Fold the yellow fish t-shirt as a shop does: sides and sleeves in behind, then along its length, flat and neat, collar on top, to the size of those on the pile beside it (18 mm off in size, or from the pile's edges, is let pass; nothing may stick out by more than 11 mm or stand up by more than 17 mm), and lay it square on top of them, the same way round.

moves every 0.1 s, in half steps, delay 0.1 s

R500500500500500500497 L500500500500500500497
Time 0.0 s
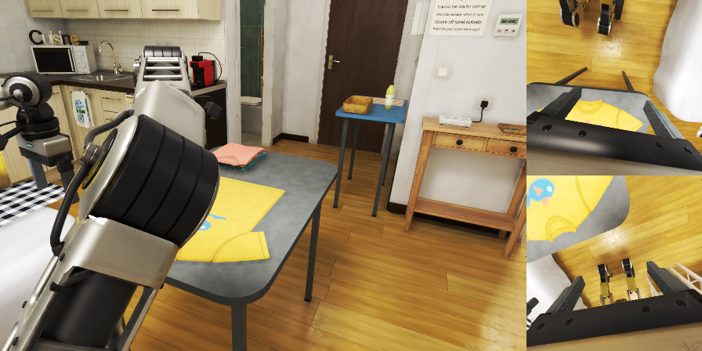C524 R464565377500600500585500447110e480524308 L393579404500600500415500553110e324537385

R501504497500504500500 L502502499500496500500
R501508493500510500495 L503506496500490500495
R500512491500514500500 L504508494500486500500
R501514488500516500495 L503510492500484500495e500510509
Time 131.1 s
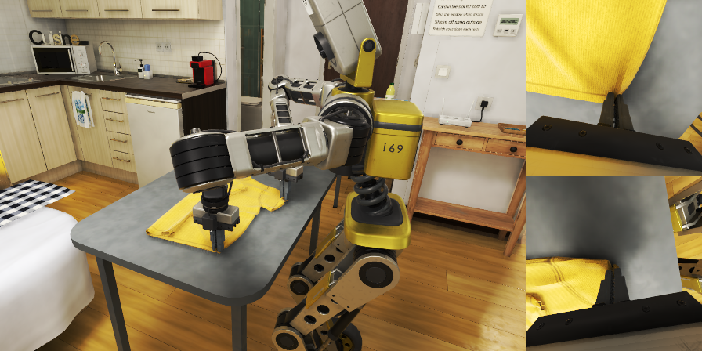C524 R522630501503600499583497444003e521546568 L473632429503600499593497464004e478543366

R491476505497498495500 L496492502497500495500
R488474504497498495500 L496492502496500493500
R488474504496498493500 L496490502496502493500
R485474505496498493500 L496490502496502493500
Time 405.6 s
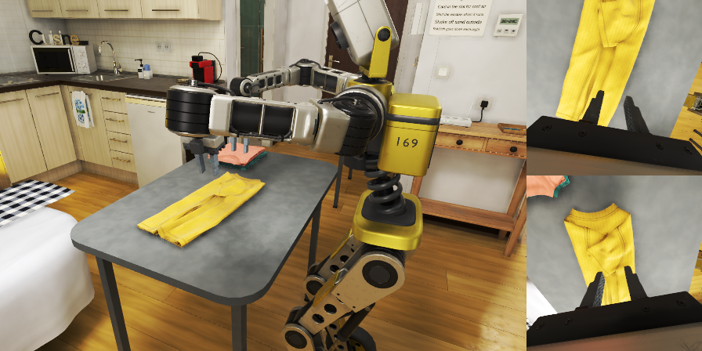C524 R488594516497600492592500461036e550532562 L468594470508598517592500460036e478529389

B438500501
B436500501
B437500500
B440500500
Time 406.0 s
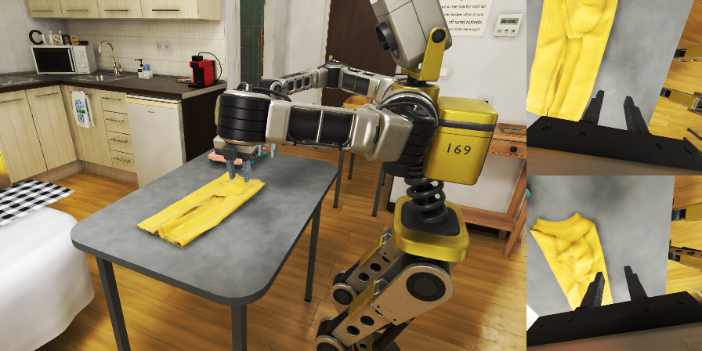C524 R513594505497600492592500461036e575532551 L493594459508598517592500460036e503529377

R498500501 B445500500
B453500500
B462500500
B473500500
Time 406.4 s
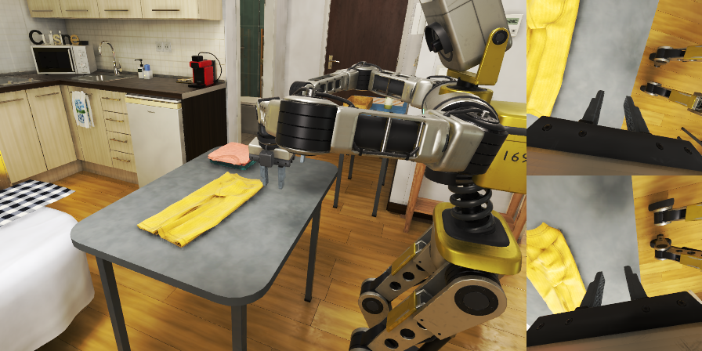C524 R534594496496600492592500461036e594532543 L514594450508598518592500460036e523529369

B485500500
B496500499
B501500495
B503500488
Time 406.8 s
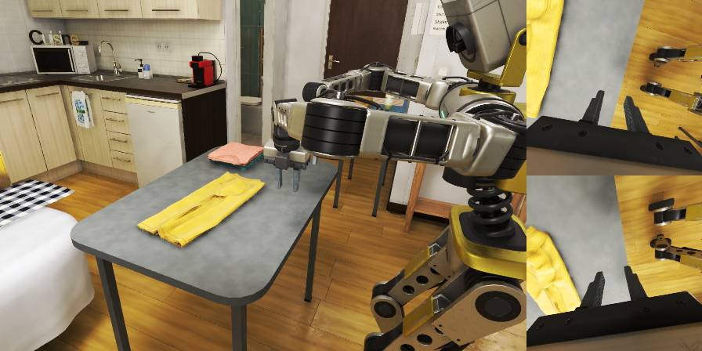C524 R539594494497600492592500460036e598532542 L519594448508598518592500460036e526529368

B502500481
B502500474
R501500502 B503500468
L501500502 B505500462
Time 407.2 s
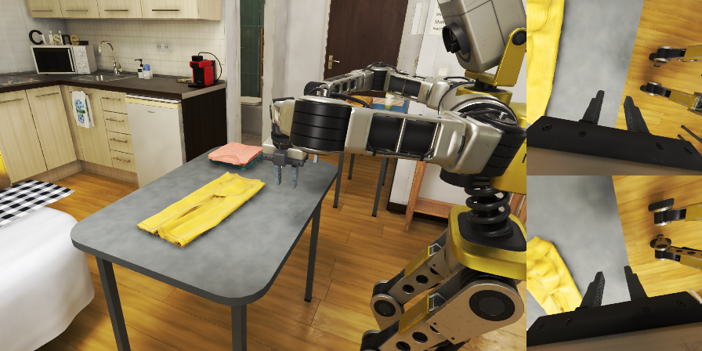C524 R542594500496600492589500455036e606532545 L519594456509598517589500454036e521529377

B505500456
B506499450
B506499445
B507500440
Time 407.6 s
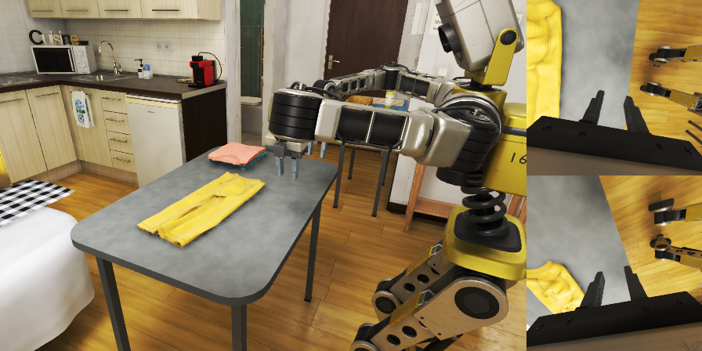C524 R551594513495600493582500443036e621532549 L523594472511598516582500442036e512529396

B508500435
R502500499 L500500500 B508499431
B509499427
B509499424
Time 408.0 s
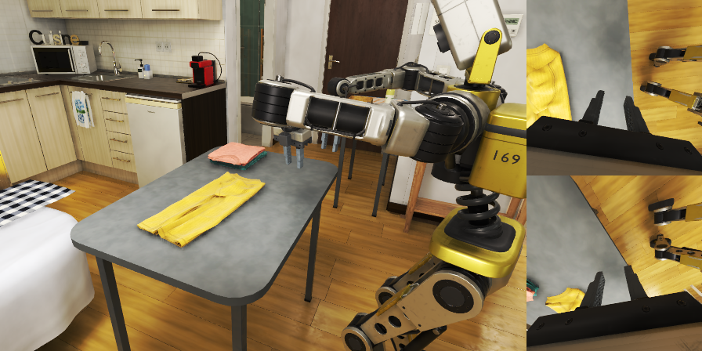C524 R567594529494600494569500427036e644532550 L531594495514598513568500427036e505529423

B509500421
B509500419
R501500502 B510499418
L501500502 B510499417
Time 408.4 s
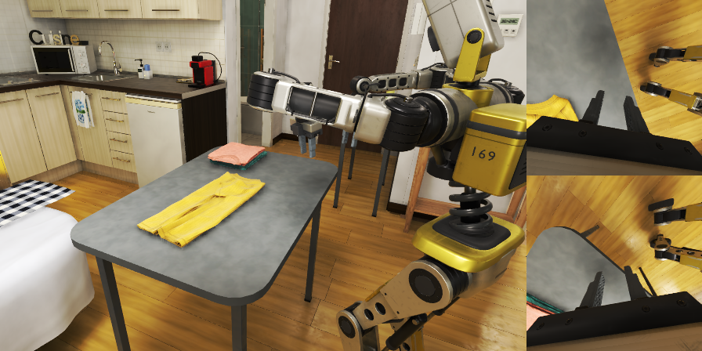C524 R590594544492600496549500413036e670532546 L547594520517598509549500413036e505529456

B510499416
B510499415
B510499416
B510500417
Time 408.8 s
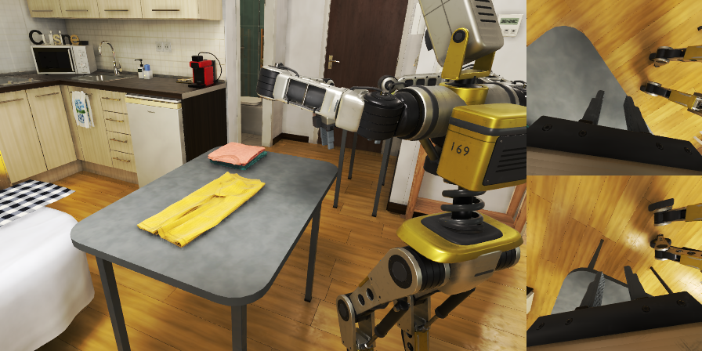C524 R618594553491600498525500403036e695532534 L570594541519598504525500403036e513529490

B510500419
B509499421
B509499424
B509499427
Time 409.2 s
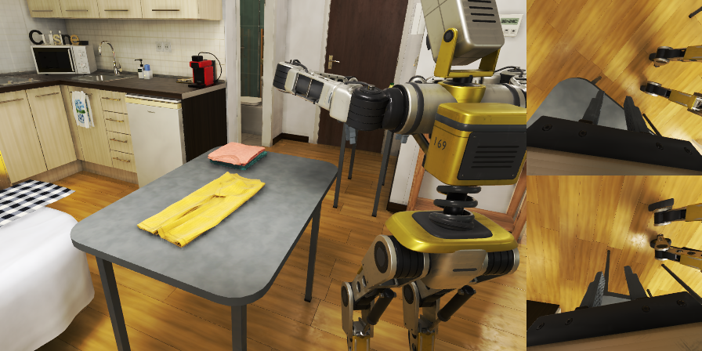C524 R646594555491600500501500400036e716532518 L596594555519598500501500400036e528529519

B508500431
B508500435
B507500439
B507499444
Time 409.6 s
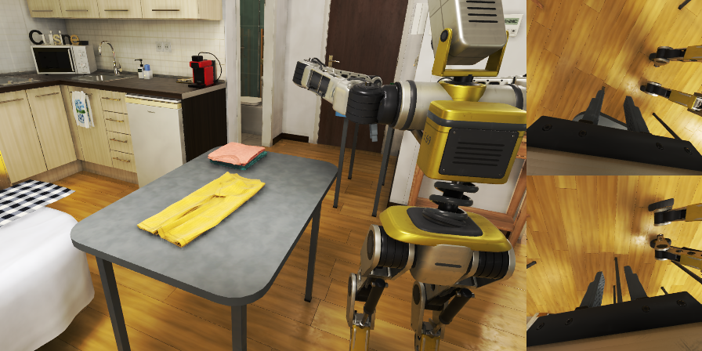C524 R669594551491600502480500402036e729532501 L620594562519598496480500402036e545529540

B506499450
R498500501 L497500499 B505500455
B504500461
B504500467
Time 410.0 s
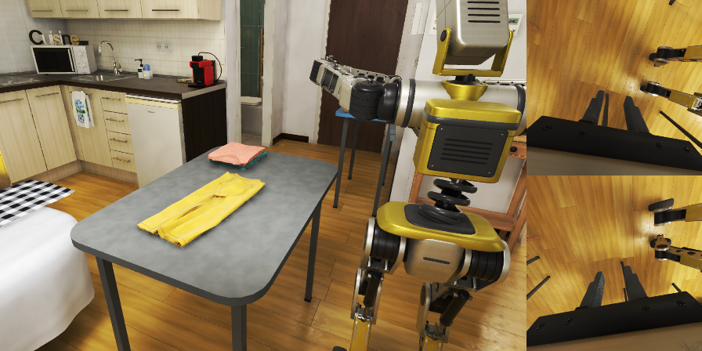C524 R685594546492600503466500406036e736532488 L638594563518598493466500406036e560529552

B504500474
B503500480
B501500487
R497500499 L498498501
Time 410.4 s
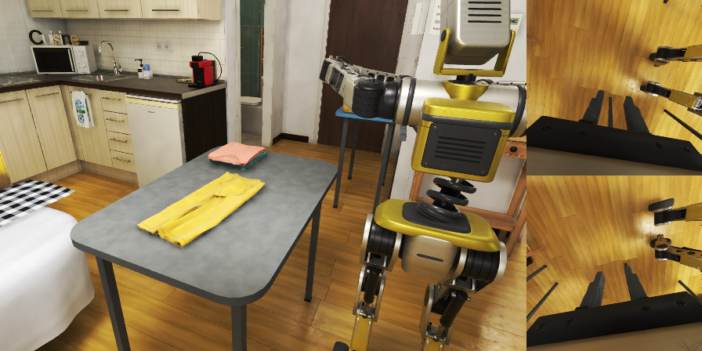C524 R692594543492600503459500409036e739532482 L646594563517598492459500409036e567529557

B503500499
R498500501 L498500501 B511500500
B521500500
B530500500
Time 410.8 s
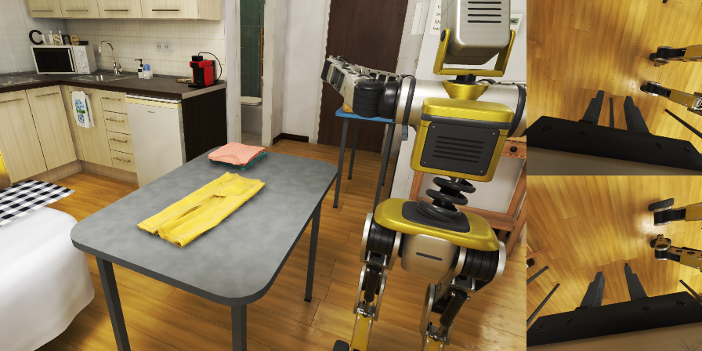C524 R694594546492600504459500409036e741532486 L649594567517598492458500409036e568529561

B539500500
B547500500
B553500500
B559500500
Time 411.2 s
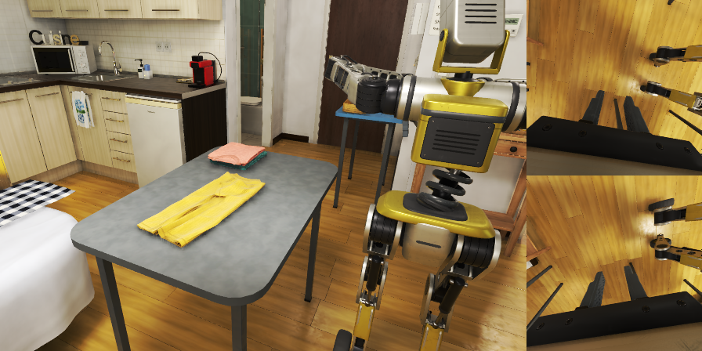C524 R701594561492600504459500409036e749532504 L655594582517598492458500409036e577529579

B563500500
B566500500
B568500501
B569500501
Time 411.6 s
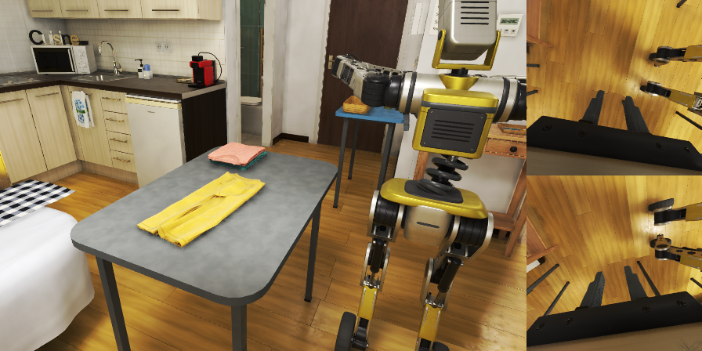C524 R713594587492600504459500409036e761532530 L667594607517598492458500409036e588529605

B567500500
B564500500
B561500500
B556500500
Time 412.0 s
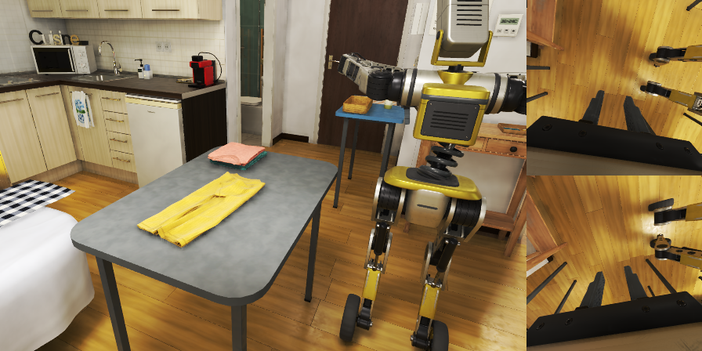C524 R724594613492600503459500409036e773532556 L679594634517598492459500409036e600529631

B549500500
B542500500
B534500500
B525500500
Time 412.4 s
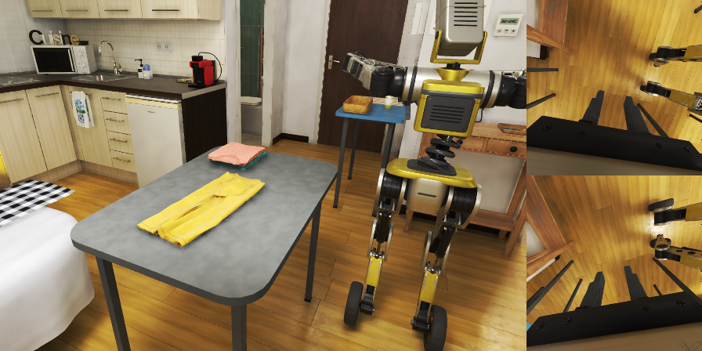C524 R733594632492600503459500409036e780532574 L687594653517598492459500409036e608529648

B515500501
B506500501
B503500503
B506500509
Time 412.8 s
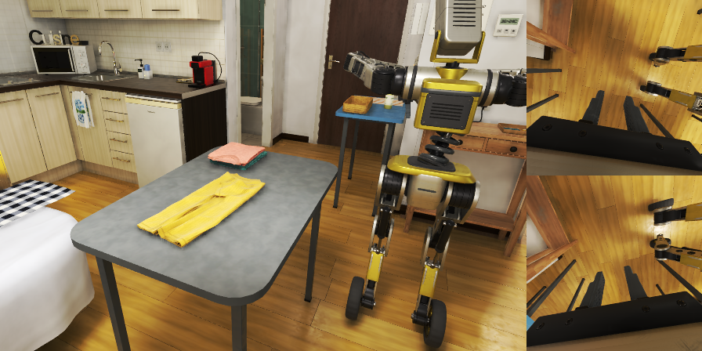C524 R735594637492600503459500409036e782532578 L689594658517598492459500409036e609529652

B511500516
B517500523
L498500501500498500500 B521501530
R499500503 B525501537
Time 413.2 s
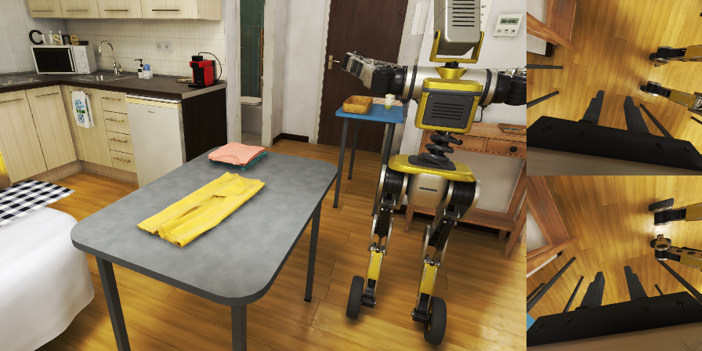C524 R731594648492600503465500406036e782532592 L684594665518598493466500406036e605529654

B529501543
R498500501 B534501548
B537502553
B540502558
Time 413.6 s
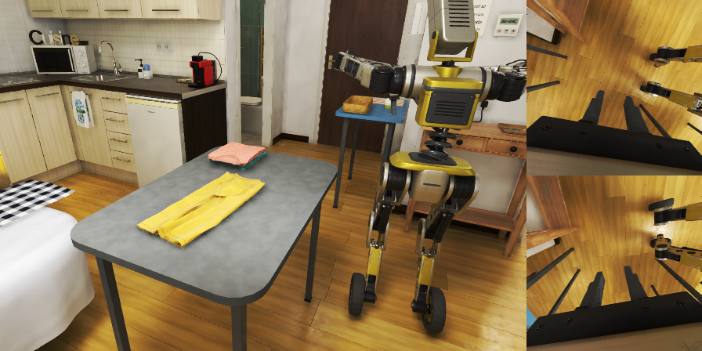C524 R722594667491600502477500403036e779532621 L673594678519598496478500403036e594529657

B543503564
B546503568
L498502501 B549503572
R498500501 B551503575
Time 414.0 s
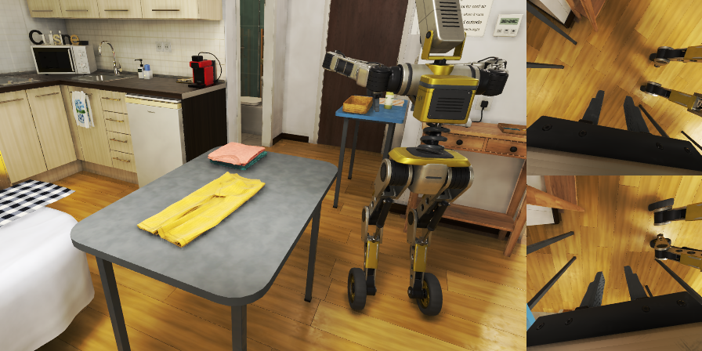C524 R703594693491600500497500400036e767532661 L653594695519598499497500400036e579529659

B553504578
B555504580
B556504582
B557504583
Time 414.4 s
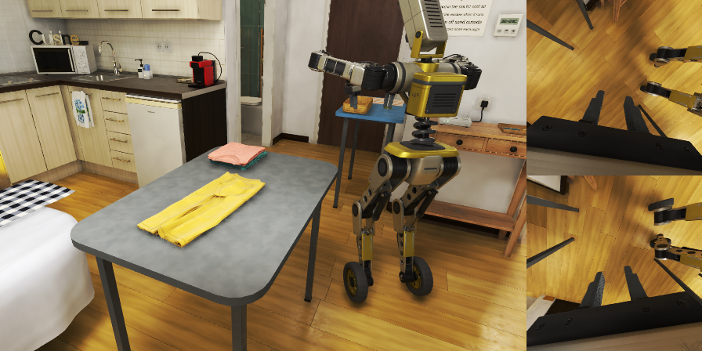C524 R673594720492600498521500402036e743532705 L625594710519598504521500402036e561529657

B557505584
B557505584
B557505584
B557504583
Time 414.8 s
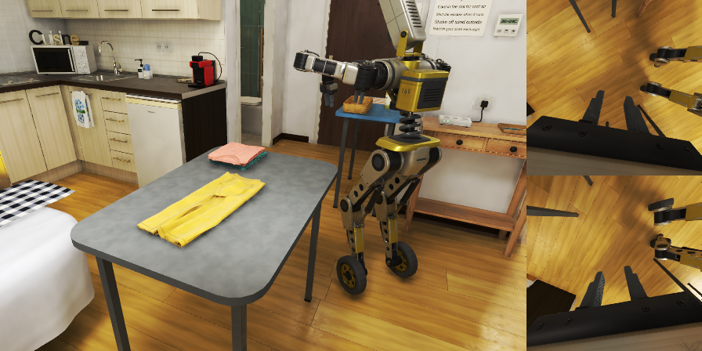C524 R636594740492600496545500411036e707532743 L591594718517598509545500411036e543529650

B556504581
B554504579
B552504576
B550503573
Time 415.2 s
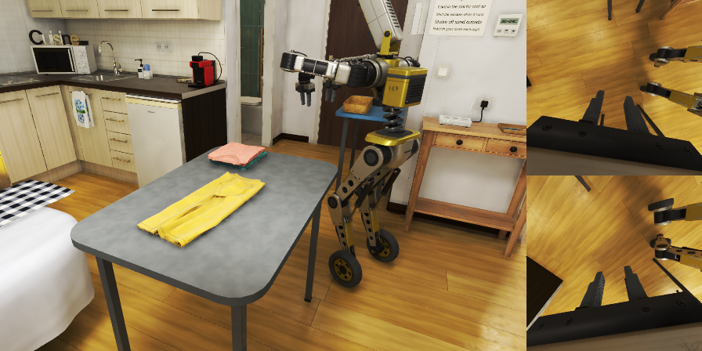C524 R596594750494600494565500424036e665532770 L558594717515598512566500425036e528529640

B547503570
B544503566
B541502561
B538502556
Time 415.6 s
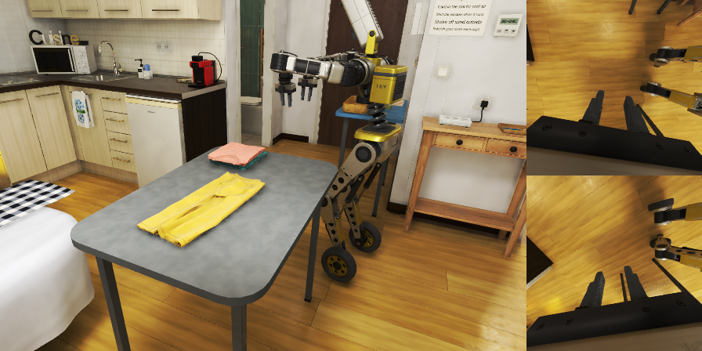C524 R561594750495600493580500440036e626532783 L531594710512598515580500440036e518529629

B535501551
B531501545
B527501539
R503500501 B523501533
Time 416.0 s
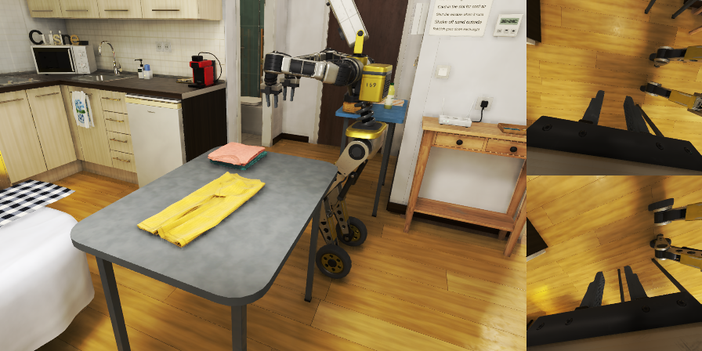C524 R537594746496600492588500452036e597532788 L513594702509598517588500452036e513529621

L501498502 B518500527
B513500520
B509500513
R503498501 B504500506
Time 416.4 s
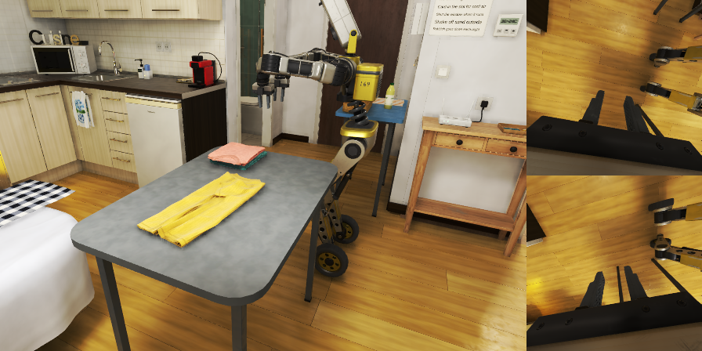C524 R525594743497600492591500459036e585532789 L505594697508598517591500459036e511529617

B505500501
L503500501 B515500500
B529500500
B541500500
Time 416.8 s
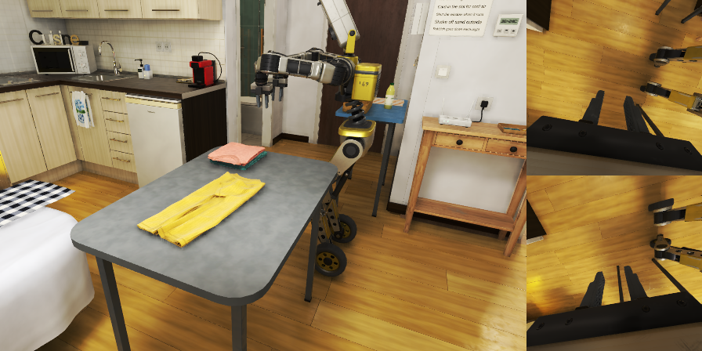C524 R521594744496600492591500459036e579532792 L501594698507598518592500460036e505529619

B551500500
B558500500
B562500500
B562500500
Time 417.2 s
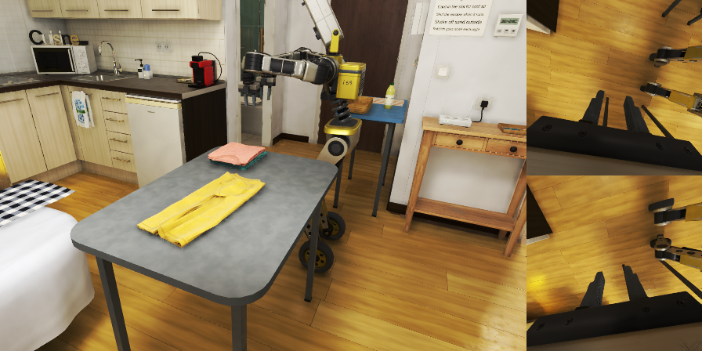C524 R500594753496600492591500459036e557532802 L480594708508598517592500460036e483529629

B560500500
B554500500
B545500500
B534500500
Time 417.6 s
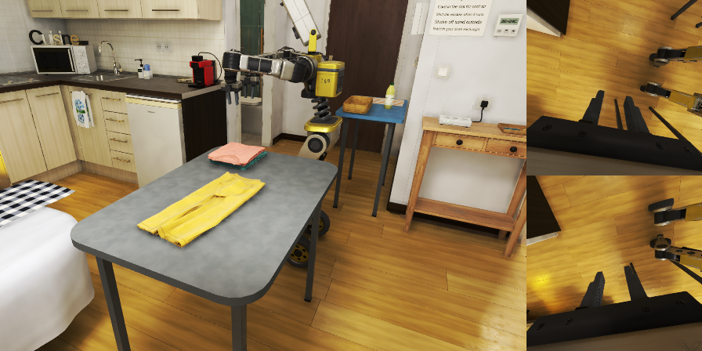C524 R477594764497600492591500459036e535532812 L456594718508598517592500460036e461529639

B521500500
B509500500
B501500503
B500500509
